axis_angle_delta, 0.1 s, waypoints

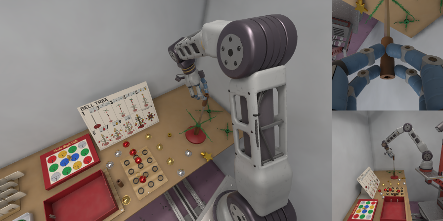R 609 -308 366, -48 -19 -86, 37 -93 0, 0, tips 18 -10 144, 18 6 143, -18 16 146, -18 -18 146. Base. Camera 360 223 939, 43 -46 -78, -73 -68 0

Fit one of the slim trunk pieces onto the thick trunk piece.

position: 0.0 0.0 -0.6; rotation: 0.66 -0.75 0.01 0.9; gripper: 0.0; thumb: 0.0 0.0 0.0; index: 0.0 0.0 0.0; middle: 0.0 -1.1 -0.4; ring: 0.0 1.1 -0.4
base: -0.1 0.0 0.0
